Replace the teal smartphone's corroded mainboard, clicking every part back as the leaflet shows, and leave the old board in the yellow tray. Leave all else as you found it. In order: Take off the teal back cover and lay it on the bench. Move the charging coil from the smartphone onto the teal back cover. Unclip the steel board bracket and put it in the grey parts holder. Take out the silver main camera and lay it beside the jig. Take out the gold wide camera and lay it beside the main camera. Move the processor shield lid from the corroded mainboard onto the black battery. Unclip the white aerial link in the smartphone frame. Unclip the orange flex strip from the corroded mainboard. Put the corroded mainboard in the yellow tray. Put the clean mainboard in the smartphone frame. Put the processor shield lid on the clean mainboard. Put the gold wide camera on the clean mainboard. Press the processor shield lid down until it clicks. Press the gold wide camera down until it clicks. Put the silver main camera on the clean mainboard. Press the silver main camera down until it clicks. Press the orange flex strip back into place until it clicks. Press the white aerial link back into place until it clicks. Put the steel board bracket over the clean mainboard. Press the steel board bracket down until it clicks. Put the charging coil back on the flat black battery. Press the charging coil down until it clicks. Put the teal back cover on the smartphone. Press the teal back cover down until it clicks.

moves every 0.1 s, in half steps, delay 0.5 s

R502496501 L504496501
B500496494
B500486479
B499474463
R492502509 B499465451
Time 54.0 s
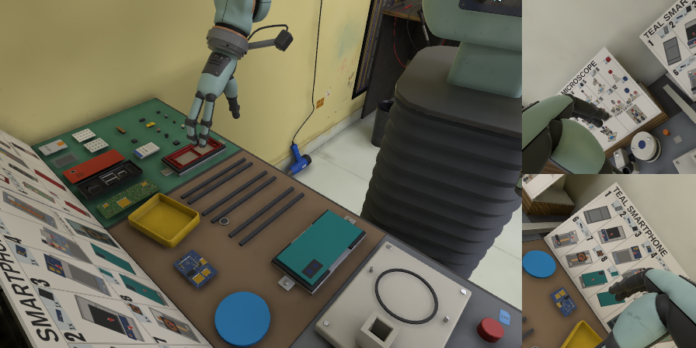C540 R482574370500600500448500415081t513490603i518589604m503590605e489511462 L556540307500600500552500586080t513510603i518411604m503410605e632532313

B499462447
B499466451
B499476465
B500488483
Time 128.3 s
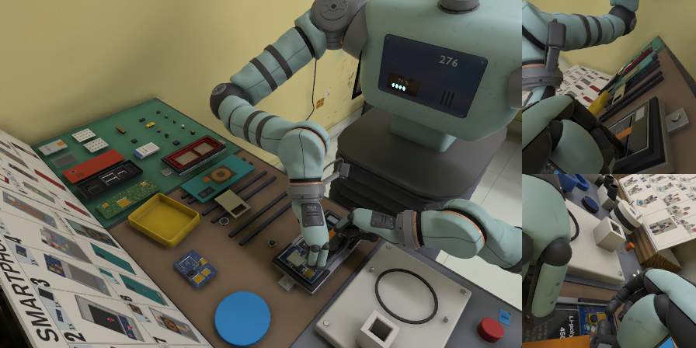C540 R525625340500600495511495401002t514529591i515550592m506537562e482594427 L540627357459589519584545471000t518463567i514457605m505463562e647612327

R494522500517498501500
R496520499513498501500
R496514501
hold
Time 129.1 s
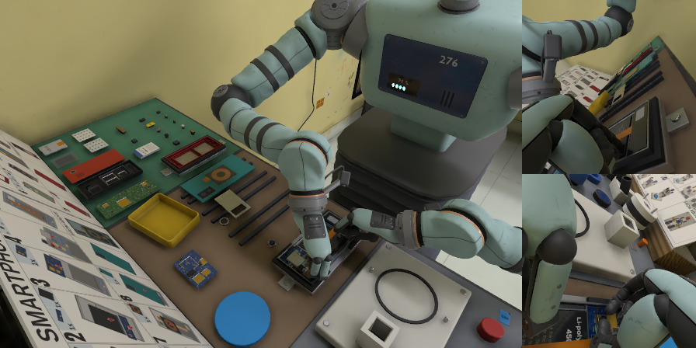C540 R524629340500600504512504401002t514529591i515550591m506537562e483593425 L540627357459589519584545471000t518463567i514457605m505463562e647612327

R498498507 Li499494501
R498498507 Li499494501
R496498507i500497499 Li499494501
Li499494501
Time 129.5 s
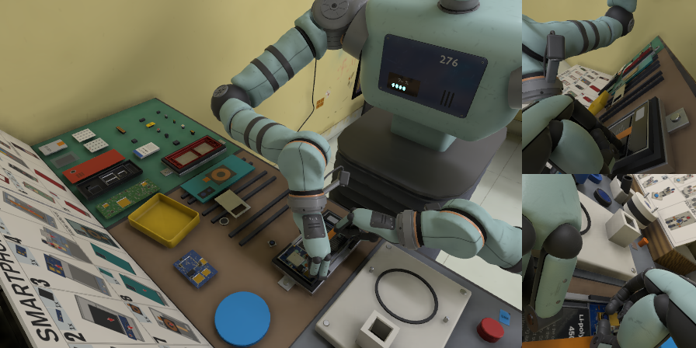C540 R524629341500600503512503401002t514529591i515551592m506537562e482593425 L540627357459589519584545471000t518463567i514457605m505463562e647612327

R496500507i500495498 Li499494501
Ri500494498 Li499494501
R496500507i501493498 Li499494501
Ri501492497
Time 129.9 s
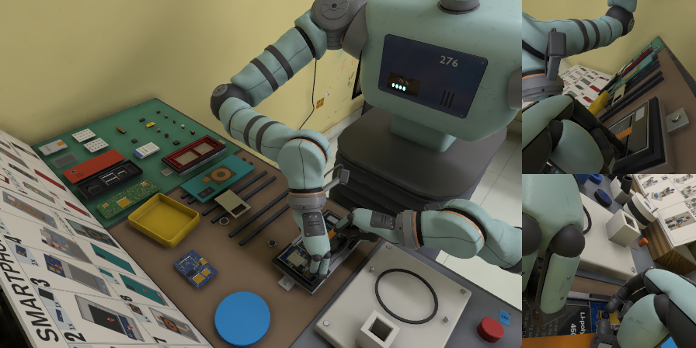C540 R524628342500600503512503401003t514529591i515554593m506537562e482593426 L540627357459589520584545471000t518463567i514457605m505463562e647612327

Ri501491497
Ri501490496 Li499495501
Ri502490496
Ri502489495
R496500507i502488495
Ri502488494
Ri502487494
Ri502486493
Ri503486493
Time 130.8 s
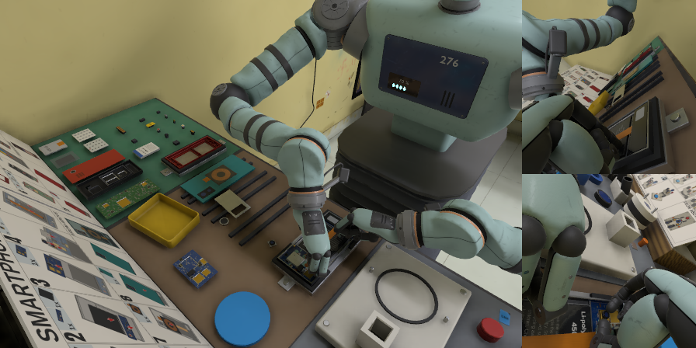C540 R524628342500600503512503401004t514529591i514554593m506537562e482593426 L540627357459589520584545471000t518463567i514457605m505463562e647613327

Ri503485492
hold
R496498509i503485491
R495498512i503484491
Ri503484490
Ri500483489 Li499495501
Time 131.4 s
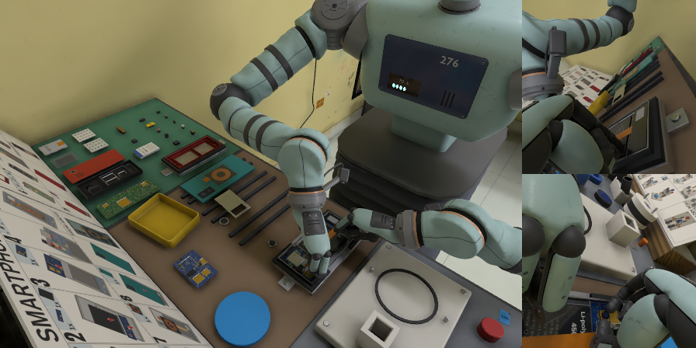C540 R524628342500600503512503401004t514529591i515554593m506537562e482593426 L540627357459589520584545471000t518463567i514457605m505463562e647613327

Ri498499499
Ri498508506
Ri498510506
Ri498508505
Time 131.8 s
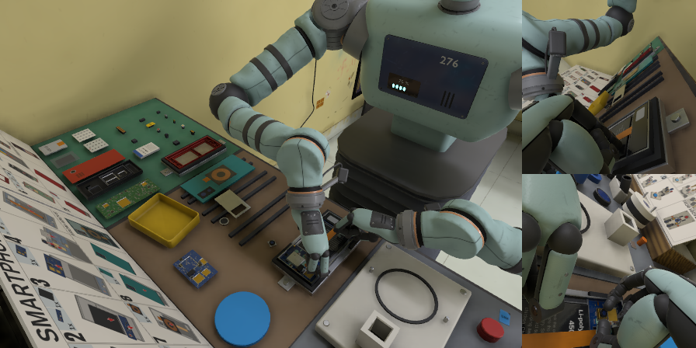C540 R524628343500600504512504401000t514529591i519544588m506537562e481593427 L540627357459589520584545471000t518463567i514458605m505463562e647613327

R499498498
R500500494
R500502492
R500500492i500502501
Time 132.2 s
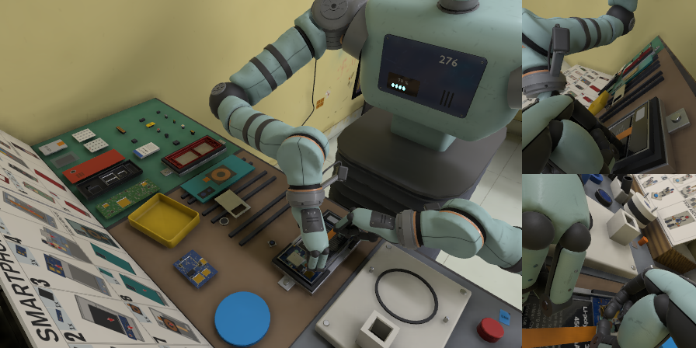C540 R524628343500600504512504401000t514529591i516546589m506537562e481593427 L540627357459589519584545471000t518463567i514458605m505463562e647612327

R500500492 Li499494501
R500500494 Li499494501
R499500496i499503502 Li499494501
Li499494501
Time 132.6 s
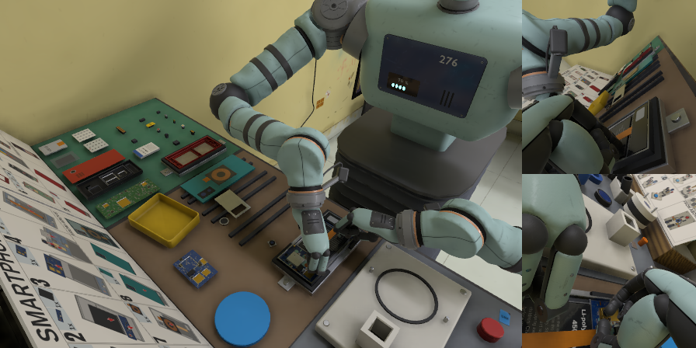C540 R524628342500600504512504401001t514529591i515549591m506537562e482593426 L540627357459589519584545471000t518463567i514457605m505463562e647612327

Ri499502501
Ri500500499
Ri500499499
R499494502500504500500 L494518502499498496500
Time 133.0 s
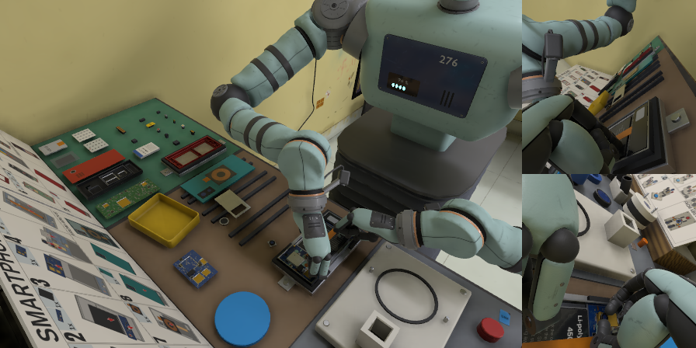C540 R524628340500600504512504401001t514529591i516549591m506537562e482593425 L540627357459589519584545471000t518463567i514457605m505463562e647612327

R499488502498512501500 L492524500498498494500
R498488501496520501500 Li499494501
R498492501496528501500 L494522500
R498494501496534499500 L492518500i499494501
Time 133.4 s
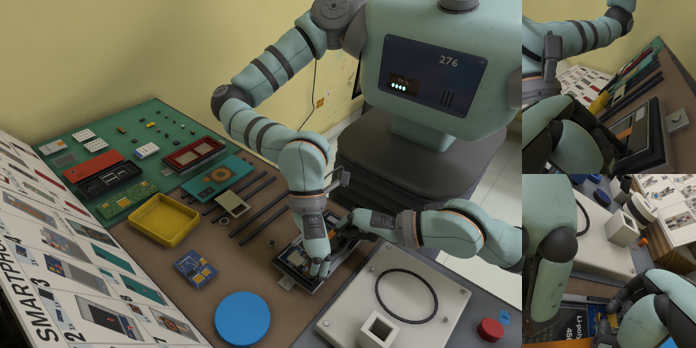C540 R524628340500600504512504401002t514529591i515551592m506537562e482593425 L540627357459589519584545471000t518463567i514457605m505463562e647612327

R498496501496536501500 L492514500i499494501
R499496502496536501500 L494512500
R501494502496534501500 L494508500
R501494502496534501500e516510485 L494500495i498492501
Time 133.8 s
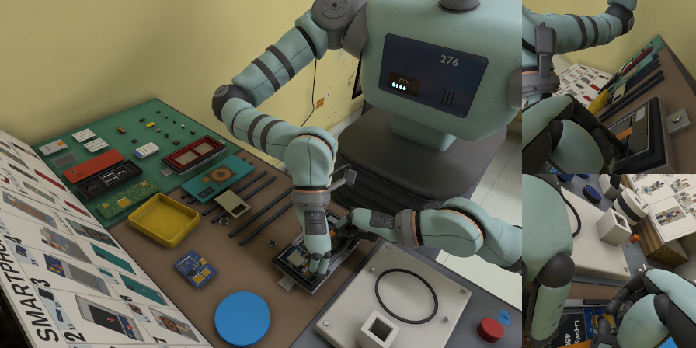C540 R524626340499600502497502400002t514529591i515550592m506537562e483593424 L540627357460589519585544472000t518463567i514458605m505463562e646613327

R501496502496536501500 L497486488499504498500
R501496504496536501500 L502476472500514500500i499493501
R504494505497534503500 L508476454501524502500i500500499e500436442
R503494503497524503500 L509480439501530502500i501504499e497436447
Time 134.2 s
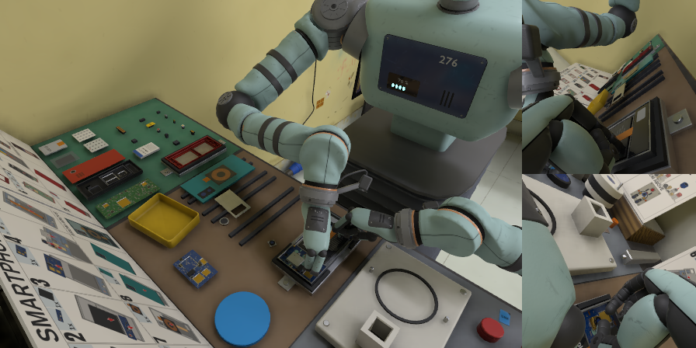C540 R524626340499600499474499404002t514529591i515550592m506537562e485596423 L539627357460590519585544472000t518463567i514459605m505463562e646613326

L508480433501530502500e492450459
R501498502500502500500 L506482440502528501500i500502500
L505484453502524501500
L503486468502516501500
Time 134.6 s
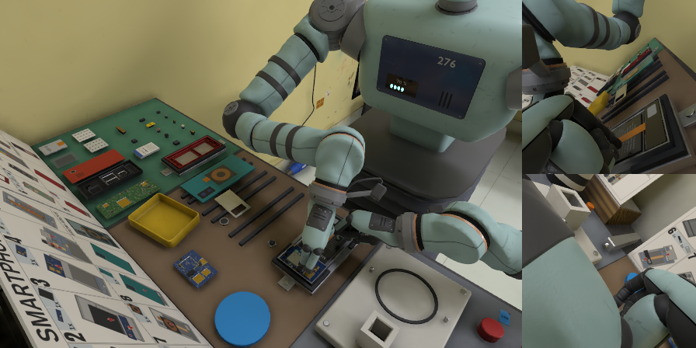C540 R524625341498600496446496416002t514529591i515550592m506537562e491600419 L539623350463590523582543463000t518463567i514456606m505463562e645604318

L501494489501508502500
L500498500
hold
hold
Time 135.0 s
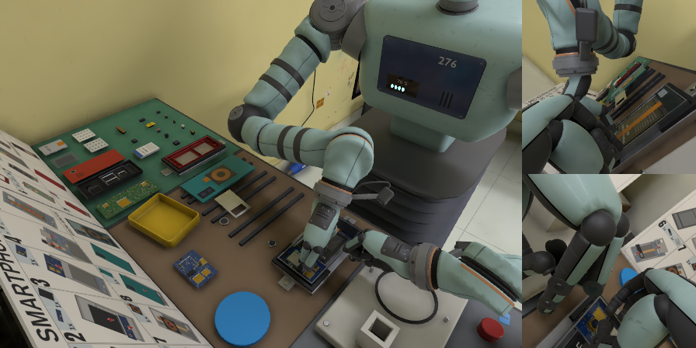C540 R524625340497600495442495418002t514529591i515550592m506537562e493601418 L541620338467589530573545449000t518463567i515460605m505463562e644597312

hold
hold
R501498504
hold
R501498504
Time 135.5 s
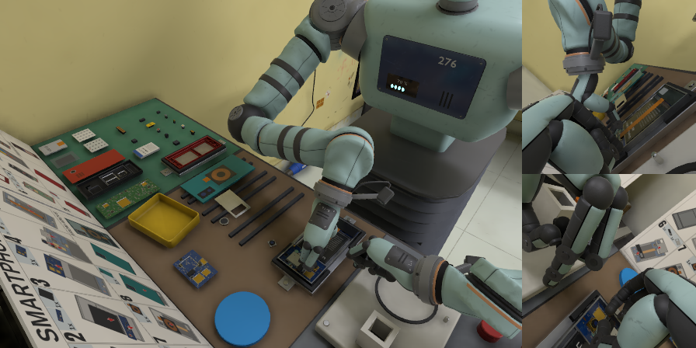C540 R524625340497600496443495418002t514529591i515550592m506537562e493601418 L541619335467589532570546445000t518463567i514460604m505463562e643596311

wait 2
R501502502500516500500
R502508501500532500500
R502510501500536500500
R502508501500532500500e536520488
R501508502501520502500e521508492
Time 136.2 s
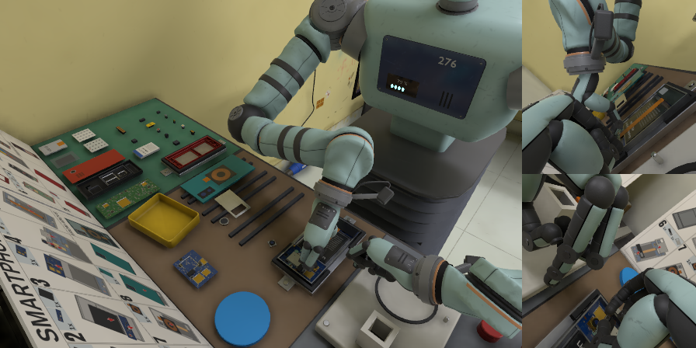C540 R524625341497600496443495418002t514529591i515550592m506537562e493601418 L541619335467589532570546445000t518463567i514460604m505463562e643596311

R501510502
hold
R499500504
hold
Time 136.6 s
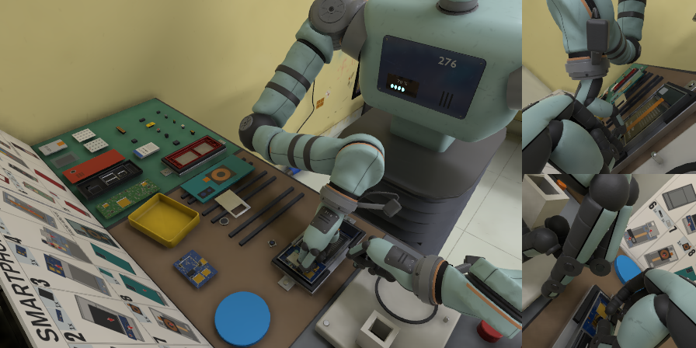C540 R525627341497600497426496432002t514529591i515550592m506537562e499605416 L541619335467589532570546445000t518463567i514460604m505463562e643596311

hold
Rt500502500i500497500
Rt500505500i500495500
hold
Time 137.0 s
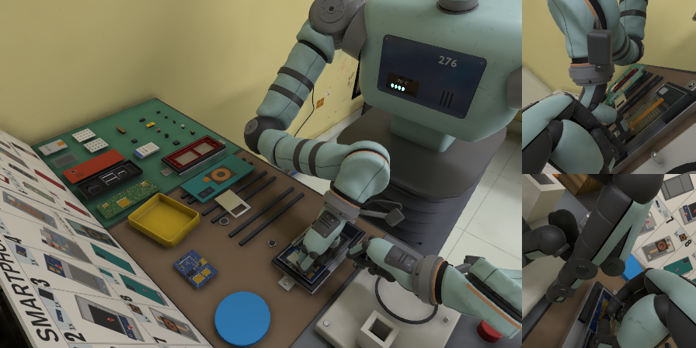C540 R525629340496600497423495437002t514529591i515550592m506537562e502607415 L541619335467589533570546445000t518463567i514460604m505463562e643596311

Rt500501499i500499499
Rt501503497i501497497m500500498
Rm500500497
Rt501505498i501495498
Rm500500497
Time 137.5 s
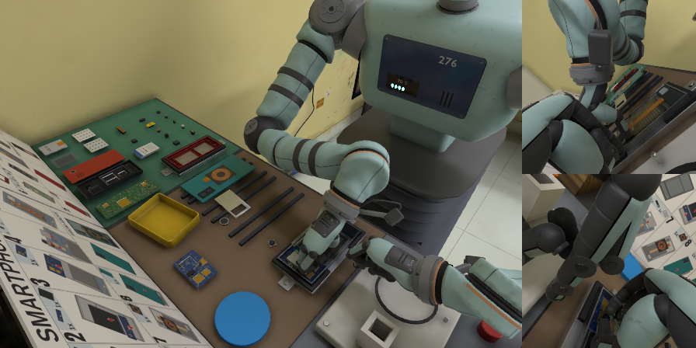C540 R525629341496600497423495437001t514530592i515549592m506537562e502607415 L541619335467589532570546445000t518463567i514460604m505463562e643596311

hold
hold
R501494502m500500497
R501488502
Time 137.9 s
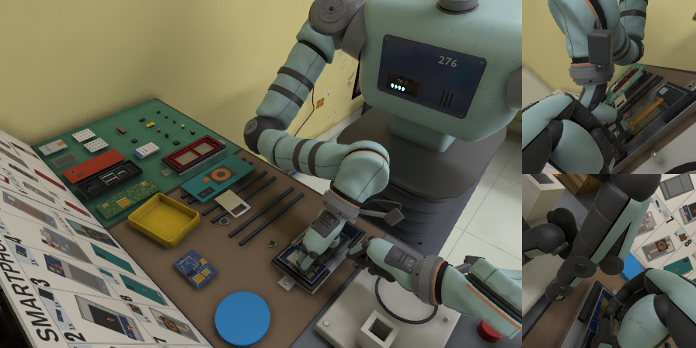C540 R525629341496600497423495437001t514530591i515549591m506537561e502607415 L541619335467589533570546445000t518463567i514460604m505463562e643596311

Rt501504498i501496498
hold
hold
hold
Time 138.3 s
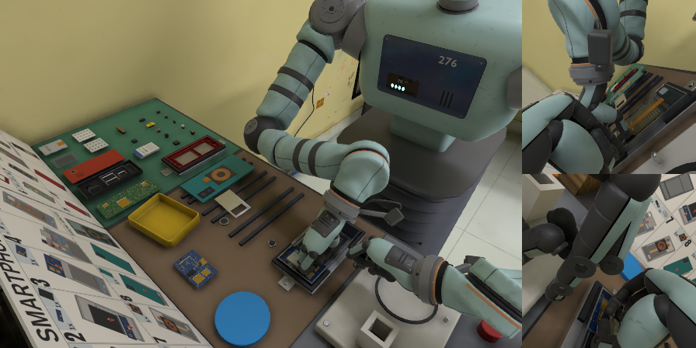C540 R525629341496600497423495437001t514530591i515549592m506537558e502607415 L541619335467589532570546445000t518463567i514460604m505463562e643596311

hold
R501496502m500500501
hold
hold
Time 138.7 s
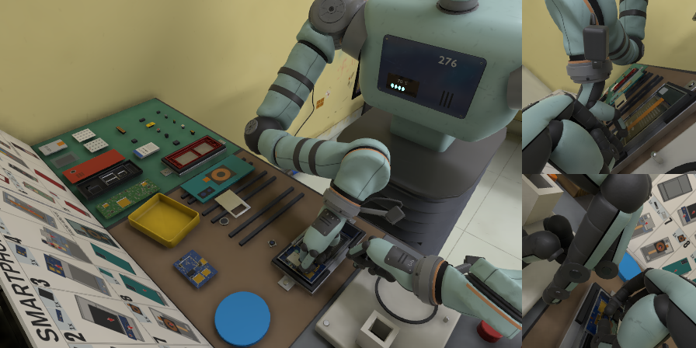C540 R525628341496600497423495437001t514530591i516549592m506537555e502607415 L541619335467589533570546445000t518463567i514460604m505463562e643596311

R500488506500498500500
R497480511500496500500
R493486519498490499500
R487494529500482500500
R487496533500480500500
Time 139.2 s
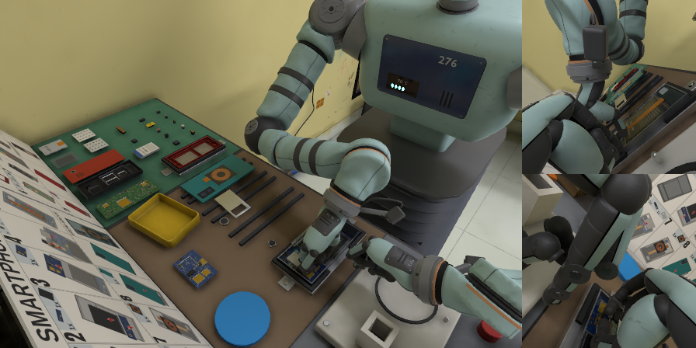C540 R525628340496600497423495437000t515530591i516549592m506537556e502607415 L541619335467589533570546445000t518463567i514460604m505463562e643596311

R486496531500480500500
R486496531500480500500e456480536
R486498531500480500500
R486498531500480500500
